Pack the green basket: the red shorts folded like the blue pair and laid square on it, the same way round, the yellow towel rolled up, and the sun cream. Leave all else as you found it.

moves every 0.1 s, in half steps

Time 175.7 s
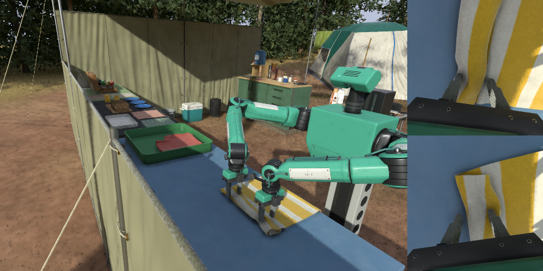C521 R545667497500600500586500552049e552585585 L574668458500600500586500552050e652585414

R523498516 L526498515
R523498516 L526498515
R524498514 L528498516
R524496514 L528498516
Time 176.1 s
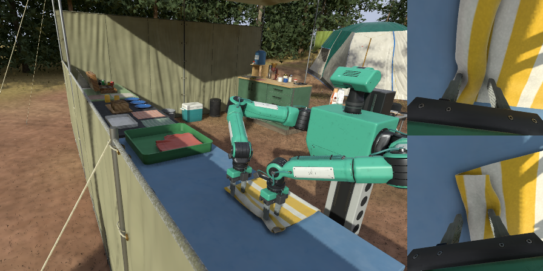C521 R549667500500600500586500552049e552584588 L580668462500600500586500552050e654585412

R523498516 L526498515
R520498513 L520498513
R514498507 L513498509
R508498503 L509498504
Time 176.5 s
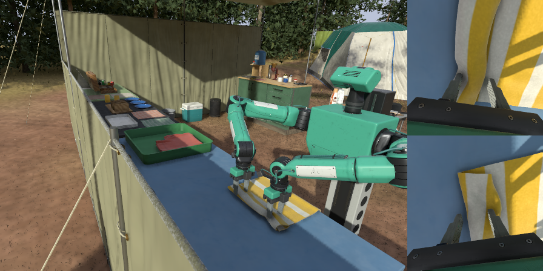C521 R553667502500600500586500552049e552584591 L583668464500600500586500552050e655584411

L504498501
hold
hold
hold
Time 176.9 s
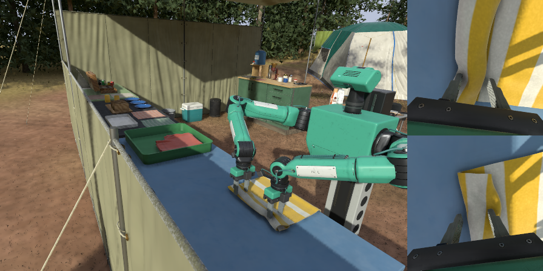C521 R553667502500600500586500552049e552584591 L584668464500600500586500552050e655584411

hold
hold
L501500503
hold
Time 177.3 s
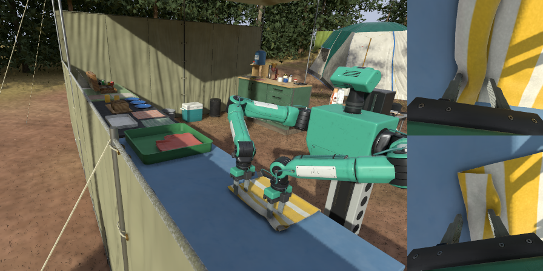C521 R553667502500600500586500552049e552584591 L583668464500600500586500552050e655584411

hold
hold
hold
hold
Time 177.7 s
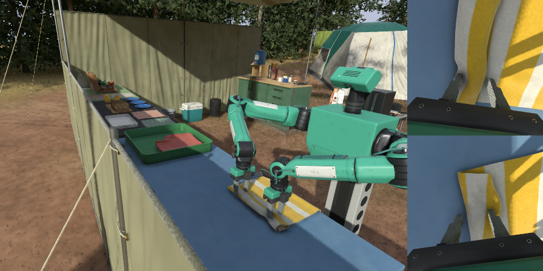C521 R553667502500600500586500552049e552584591 L583668464500600500586500552050e655584411

hold
hold
hold
hold
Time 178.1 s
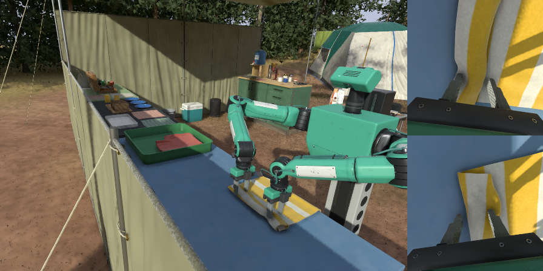C521 R553667502500600500586500552049e552584591 L583668464500600500586500552050e655584411

R502496501500500500503
R500488500501500498503
R498482499504500493490
R493484496509500487500
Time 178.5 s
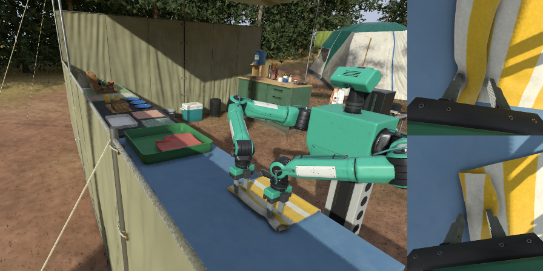C521 R552665502504600502585496552042e552583590 L583668464500600500586500552050e655584411

R490496493512500482500
R492514494511500483500
R495526497508500488500
R498518499
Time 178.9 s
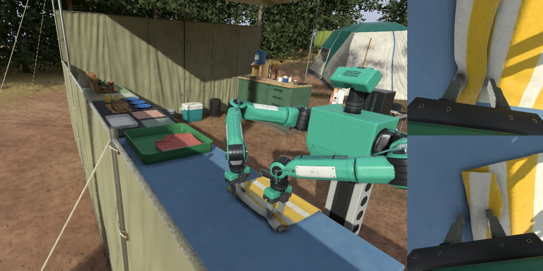C521 R550668501515598509584483551042e552587585 L583668464500600500586500552050e655584411

R500506500501500498503
hold
R502502501500500500496
hold
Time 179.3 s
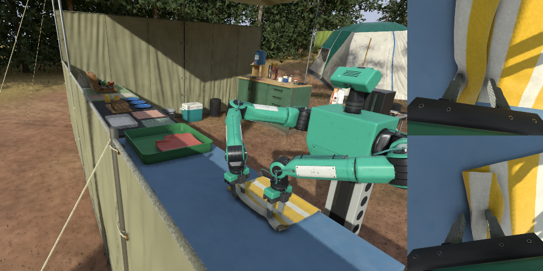C521 R550669501515598510584482551040e552588584 L583668464500600500586500552050e655584411

R502502501
hold
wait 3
L503496499
L501488498
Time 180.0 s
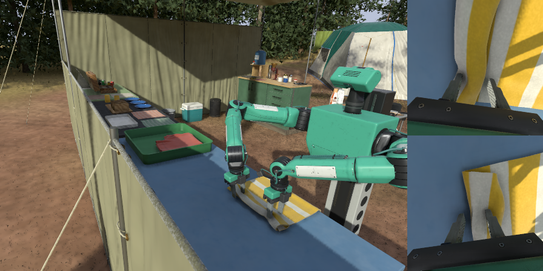C521 R550669501515598509584482551040e552589584 L583668464500600500586500552050e655584411

L499482497501500496496
L496478495503500492500
L488478492505500489494
L482488488508500488500
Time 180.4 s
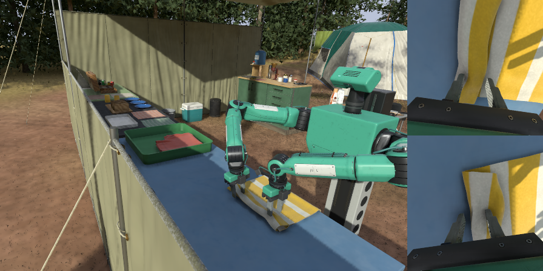C521 R550669501515598509584482551040e552589584 L582664463505600502585494552042e654584412

L477500484508500488500
L475506483508500488500
L477510487507500490500
L487522494
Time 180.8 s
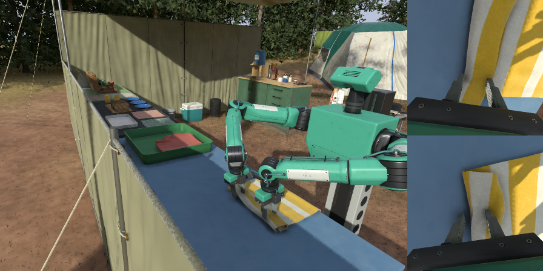C521 R550669501515598509584482551040e552589584 L576665459514599508584484551042e650588415

L498530499501500498503
L501528498
L503520499499500502495
hold
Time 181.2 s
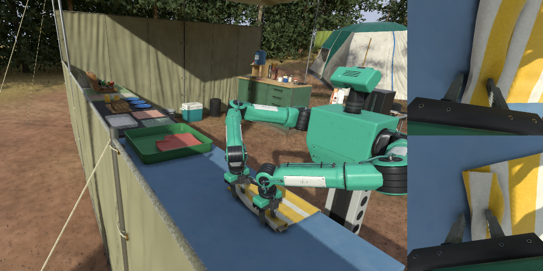C521 R550669501515598509584482551040e552588584 L576671459515598509584483551041e649592415

L501498498
hold
hold
L502500501
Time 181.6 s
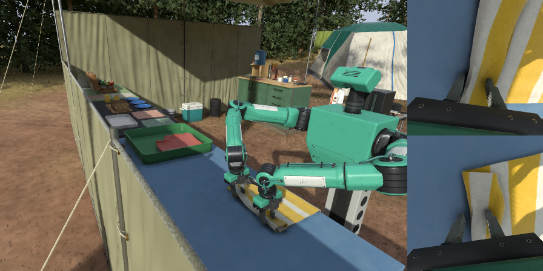C521 R550669501515598509584482551040e552589584 L576671459515599509584483551041e649592415

hold
hold
hold
R502500501
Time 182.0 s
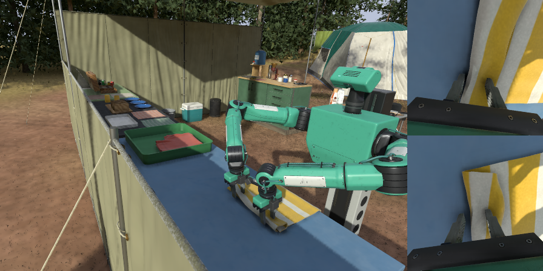C521 R550669501515598509584482551040e552589584 L576671459515599508584483551041e649592415

R502504501499500502500
R502506501
R502506501
hold
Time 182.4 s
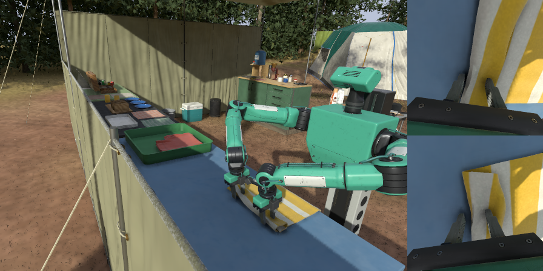C521 R550671501515599509584483551040e552589584 L576671459515599508584483551041e649592415

hold
hold
R504498501500500500495 L504500501500500500494
R506498502500500500489 L508498503500500500488
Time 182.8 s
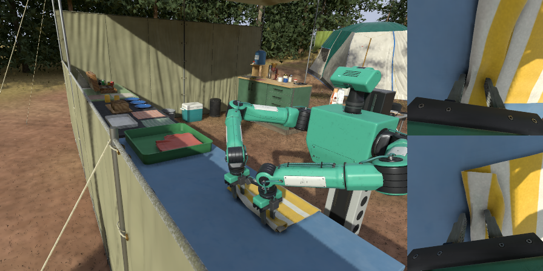C521 R551671501515598509584483551029e552589584 L576671459515598509584483551029e649592415

R507498504 L507498504
R507498504499500502492 L507498504500500500492
R507498504 L508498503
R507498504500500500495 L508498503499500502494
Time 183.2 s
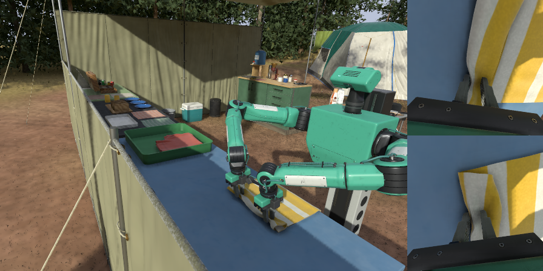C521 R552670502514599509584483551016e552589585 L577670460515599509584483551017e650592415

R507498504 L508500503
R508498503500500500494 L508500506500500500493
R508498503 L508500506
R507498504500500500496 L508502506500500500495
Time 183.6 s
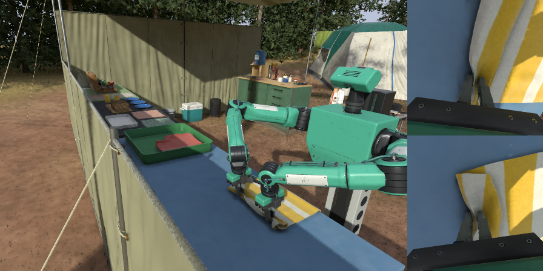C521 R553670502514599509584483551007e552589586 L578670461514599508584483551010e650591414

R507498504 L508502503
hold
L505504503
hold
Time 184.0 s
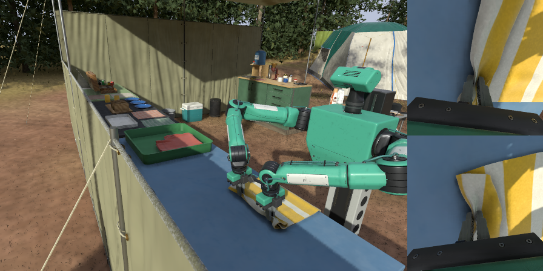C521 R553670503515599509584483551007e552588586 L579669461514599508584484551009e651591414

hold
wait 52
R492494494 L493502496
R482490488499498502500 L482498488
R468492479497498505500 L470498480499498502500
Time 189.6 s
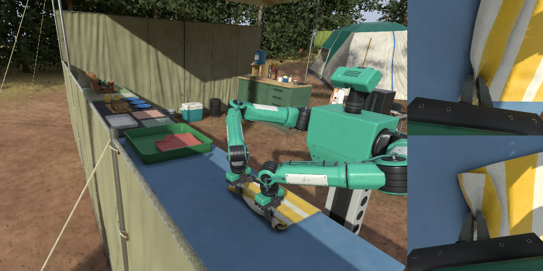C521 R551669501514599509584483552007e552588585 L577669460514599508584483551009e650591414

R460494473496500507500 L460498473498498506500
R456496473494500508500 L455498470496500509500e479504517
R456496473493500510500 L454500472494500508500e479502520
R454496472493500510500 L454500472493500510500e481506518
